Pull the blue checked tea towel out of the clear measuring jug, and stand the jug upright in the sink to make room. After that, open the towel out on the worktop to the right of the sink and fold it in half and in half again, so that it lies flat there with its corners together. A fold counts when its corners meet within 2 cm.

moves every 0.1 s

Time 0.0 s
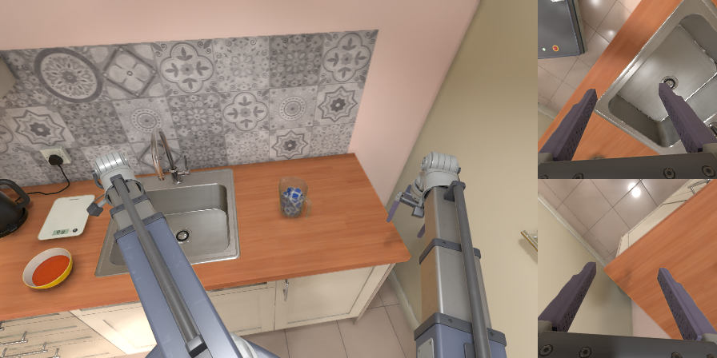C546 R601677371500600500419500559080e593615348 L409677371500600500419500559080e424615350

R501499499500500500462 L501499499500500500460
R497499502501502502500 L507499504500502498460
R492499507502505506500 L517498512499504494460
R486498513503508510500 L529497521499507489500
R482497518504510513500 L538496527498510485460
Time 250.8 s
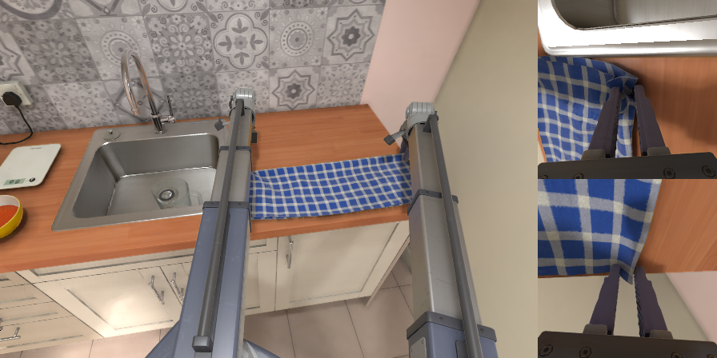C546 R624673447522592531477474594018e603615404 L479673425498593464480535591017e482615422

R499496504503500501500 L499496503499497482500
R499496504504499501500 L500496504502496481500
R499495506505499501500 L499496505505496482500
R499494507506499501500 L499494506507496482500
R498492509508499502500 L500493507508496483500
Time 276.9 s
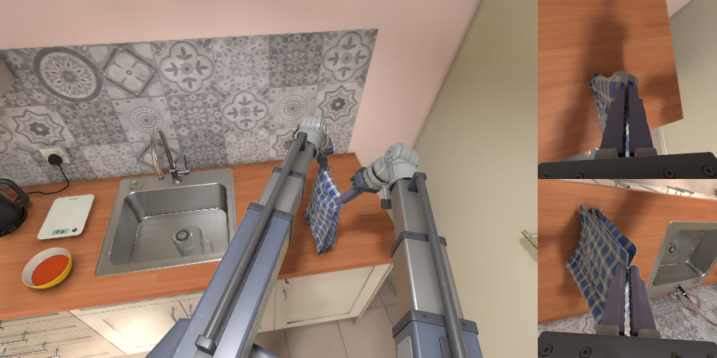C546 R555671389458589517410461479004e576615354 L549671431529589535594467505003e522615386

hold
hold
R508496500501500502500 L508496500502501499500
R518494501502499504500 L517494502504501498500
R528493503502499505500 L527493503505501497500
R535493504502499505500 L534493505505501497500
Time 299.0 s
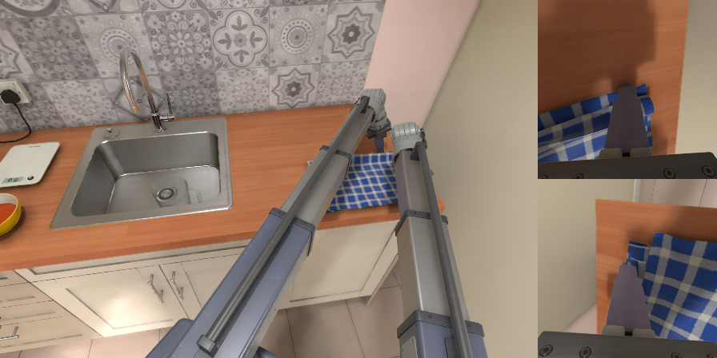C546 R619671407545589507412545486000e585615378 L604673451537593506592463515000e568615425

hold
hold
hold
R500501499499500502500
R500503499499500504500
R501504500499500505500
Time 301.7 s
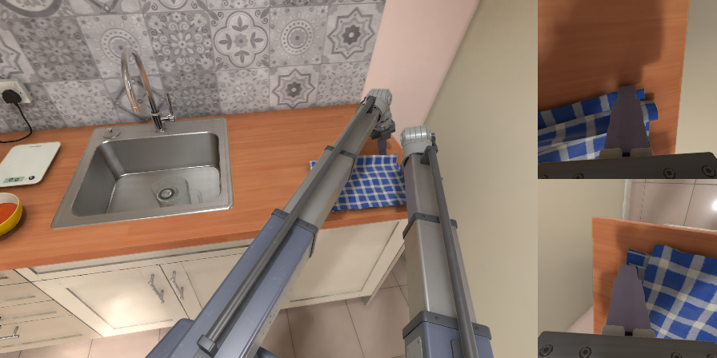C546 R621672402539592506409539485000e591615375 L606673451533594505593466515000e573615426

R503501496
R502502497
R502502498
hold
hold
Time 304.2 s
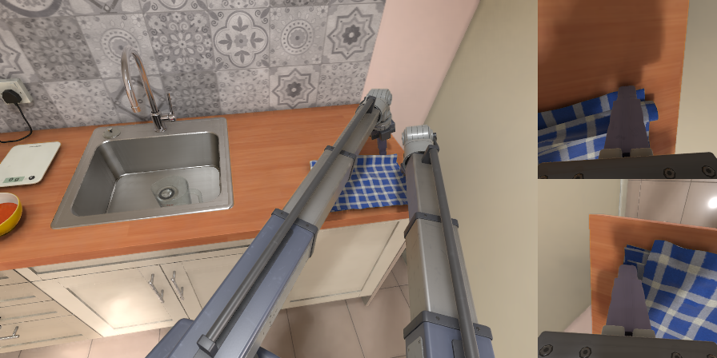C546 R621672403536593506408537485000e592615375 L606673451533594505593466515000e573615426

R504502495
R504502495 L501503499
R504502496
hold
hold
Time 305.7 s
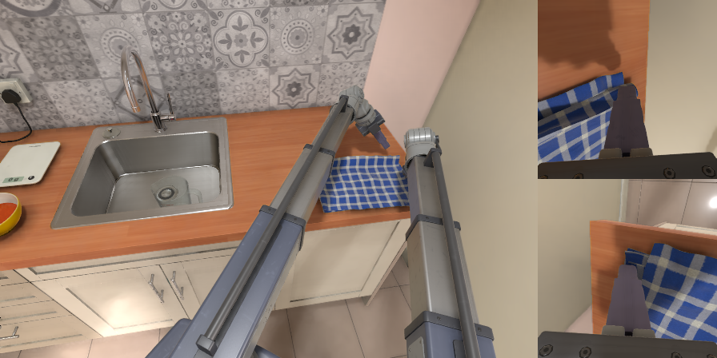C546 R621673401537593507408537485000e592615373 L606662448566575497575436517000e555615427

L502494467
L503504464500500503500
L503512466500500508500
L502518476501500513500
L501521486502500516500
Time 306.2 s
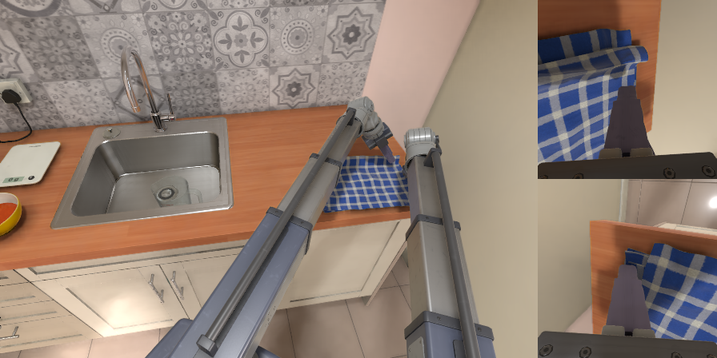C546 R621673401537593507408537485000e592615373 L606665431559581498580442517000e557615411

L501519495503500515500
L501514501503499512500
L500508506502499507500
L499504510502500503500
L499502514502500501500
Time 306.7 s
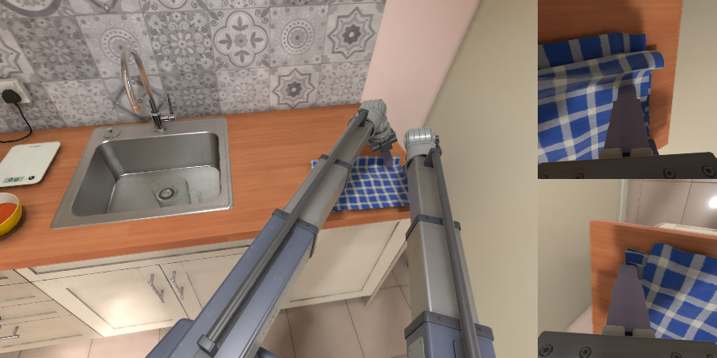C546 R621673401537593507408537485000e592615373 L606670433546589502587454515000e564615410

L499501516
L499501517502499501500
L498501517
L499501517502499501500
L498502517
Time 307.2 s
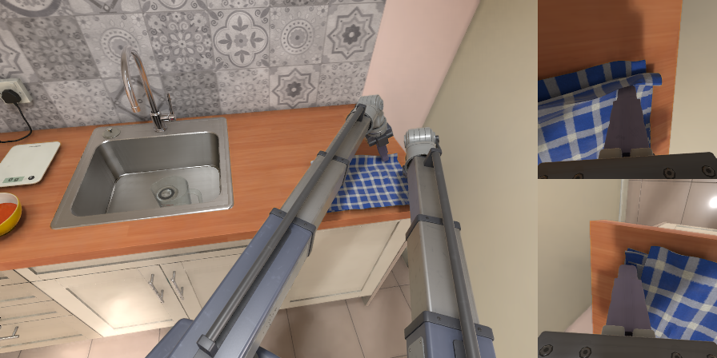C546 R621673401537593507408537485000e592615373 L605670441545589505588454515000e564615416

L498502517501500502500
L499502516501500502500
L500502513
L500501510501500501500
L500501506
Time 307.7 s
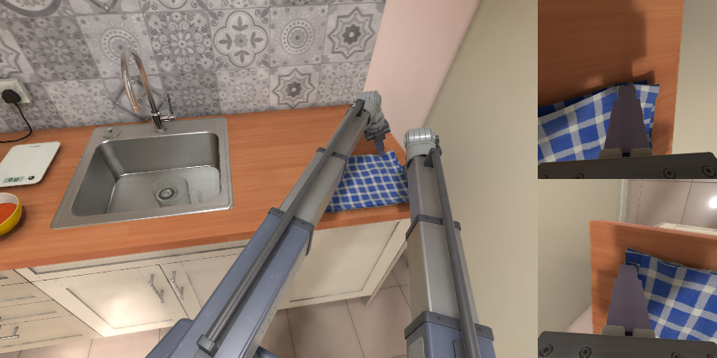C546 R621673401537593507408537485000e592615373 L604671447543590506589456514000e565615422

hold
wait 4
L502501501
hold
hold
hold
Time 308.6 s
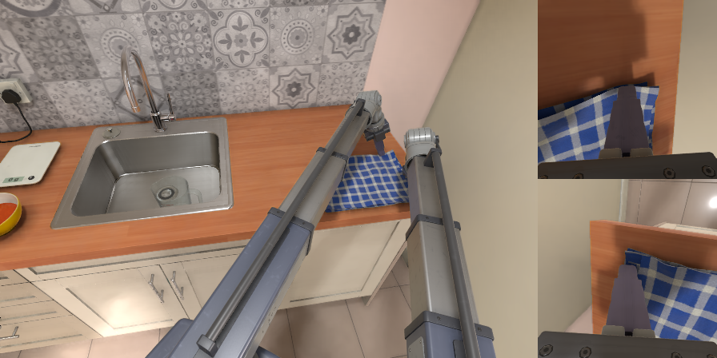C546 R621673401537593507408537485000e592615373 L604671448543590506589456514000e565615422

L501496501501500495524
L500490500501499490500
L494485495500497486500
L488482489498494485500
L478483483495490486500
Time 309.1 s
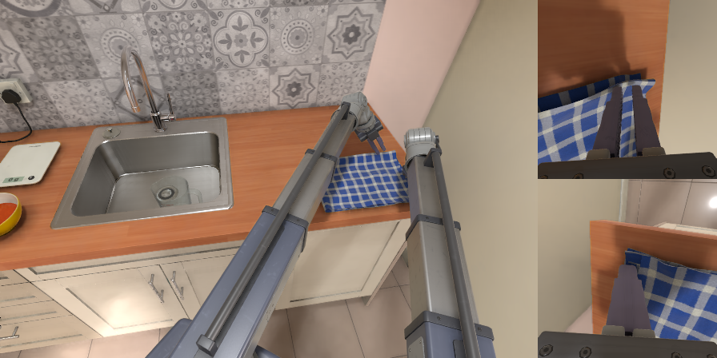C546 R621673401537593507408537485000e592615373 L600664445560580509578440520016e554615418

L472486478492487488500
L469490476490486491500
L468493474488486493500
L469495475487486494500
L471496475487486495500
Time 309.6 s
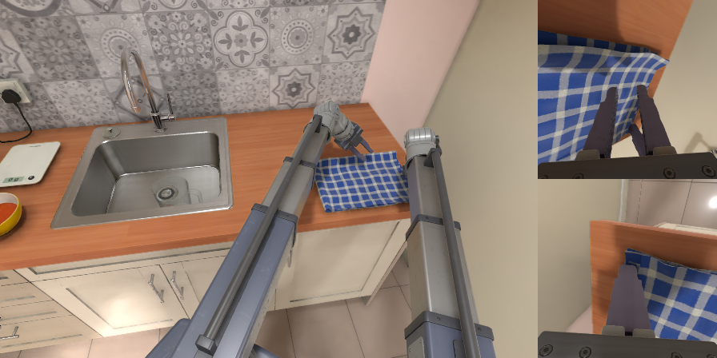C546 R621673401537593507408537485000e592615373 L585660433568573510562436546024e534615404

L472498476487486496500
L473498476487486497500
L474499477486486497500
L475500477486486498500
L475500477486486498500
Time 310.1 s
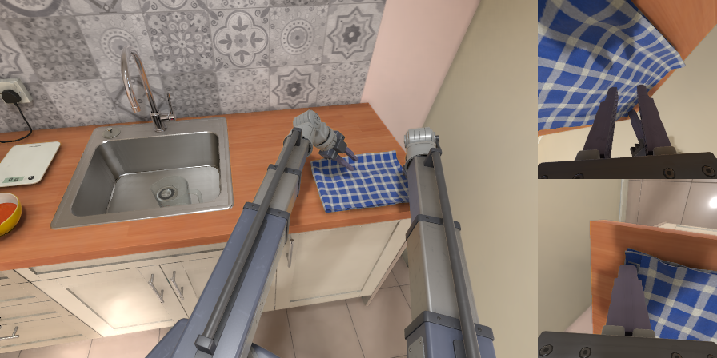C546 R621673401537593507408537485000e592615373 L571659421570571511543447573024e520615391

L475500477486486498500
L477501477486486498500
L477501478486486499500
L477502477486486499500
L477502478486486499500
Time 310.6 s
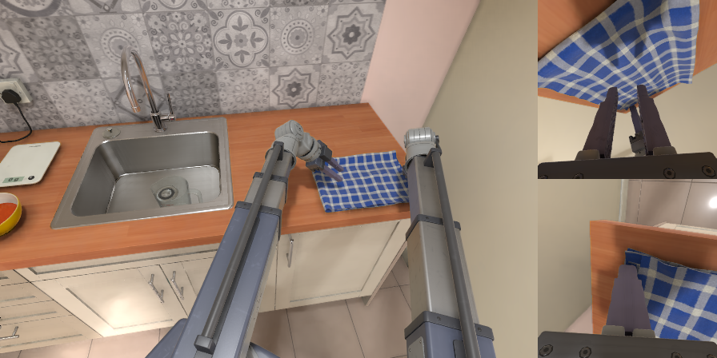C546 R621673401537593507408537485000e592615373 L557659408569571511518469593024e509615378

L477502478486486499500
L477502477486486500500
L476504476486486500500
L476505476487486501500
L476509476487487504500
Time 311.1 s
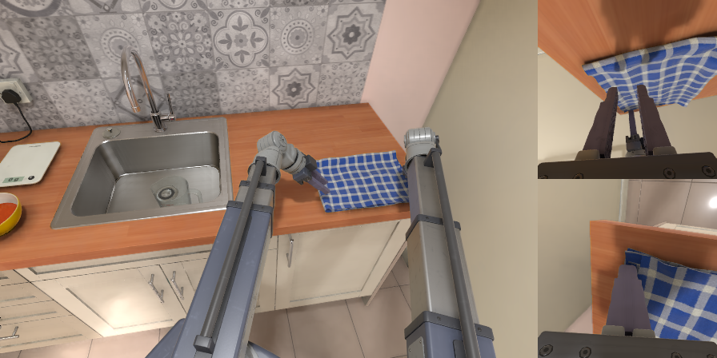C546 R621673401537593507408537485000e592615373 L544661396567574511493492599024e499615366

L478513477488488507500
L485514483492492509500
L491513489496497509500
L497509495499500507500
hold
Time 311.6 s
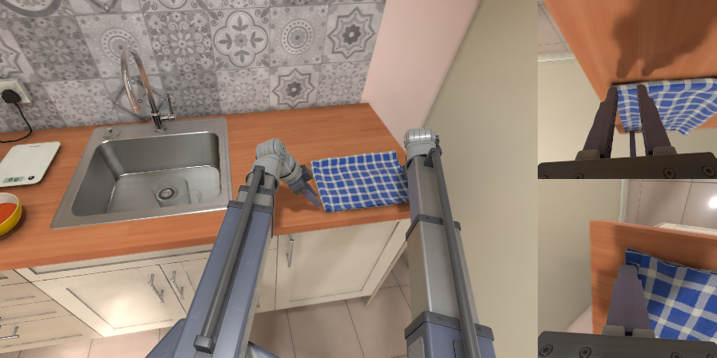C546 R621673401537593507408537485000e592615373 L538666389556583509484500599024e498615359

hold
hold
hold
L502505501499500504500
L504510501498500509500
L508513502498500512500
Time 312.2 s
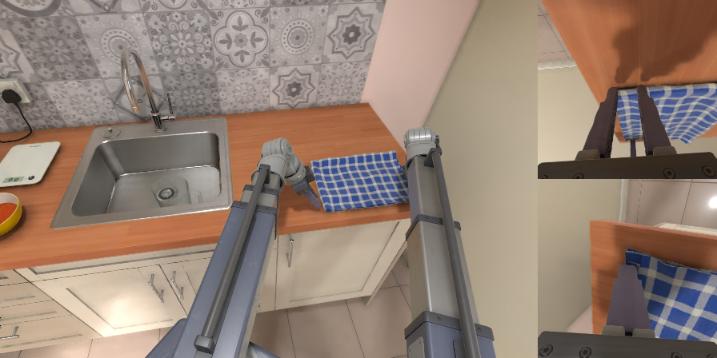C546 R622673401537593507408537485000e592615373 L538669389549587507484500599024e501615360

L513512502498500512500
L517508503499500508500
L520504504500500504500
L521501504
L521500503
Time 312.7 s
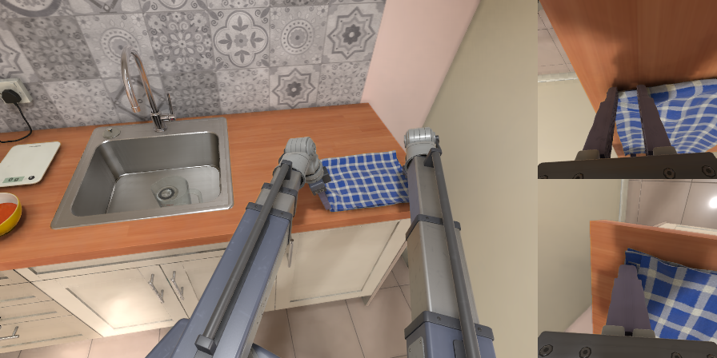C546 R621673401537593507408537485000e592615373 L546672390540591507484500599024e513615363

L521500503
L522500504
L522499504500500499500
L522499504
L522499504
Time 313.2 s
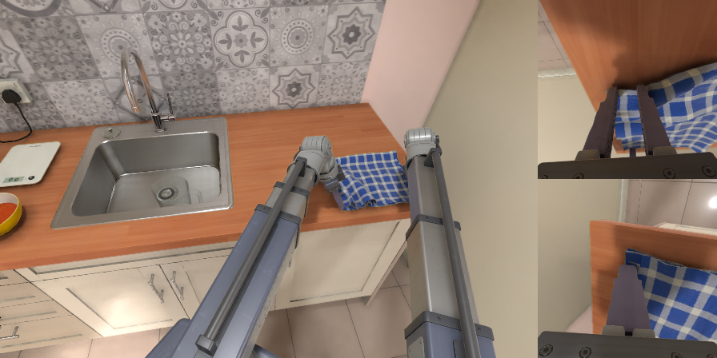C546 R621673401537593507408537485000e592615373 L557671392541591507484500599024e521615365

L522500504
L521500503
L522500503
L522500503
L522500504
